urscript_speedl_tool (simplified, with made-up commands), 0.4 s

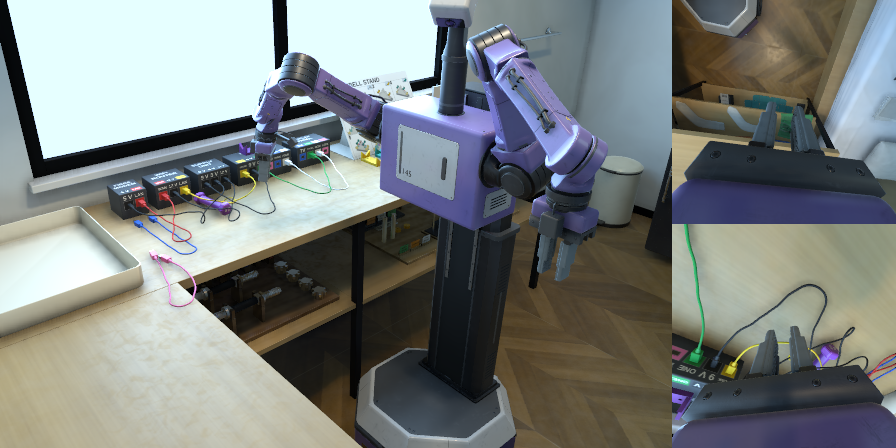R -227 704 1747, -10 99 1, -9 0 -100, 20. L 379 525 878, 0 100 0, 63 0 -77, 24. Base. Camera 801, 0 45 89, 100 0 0

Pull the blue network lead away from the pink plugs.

right: speedl(in_tool([-0.099, 0.212, 0.009, -0.06, 0.06, -0.51]), a=5)
right: rq_move(201)
left: speedl(in_tool([0.000, 0.000, 0.000, 0.00, 0.00, 0.00]), a=5)
left: rq_move(191)
set_base([0.000, 0.000, 0.000])
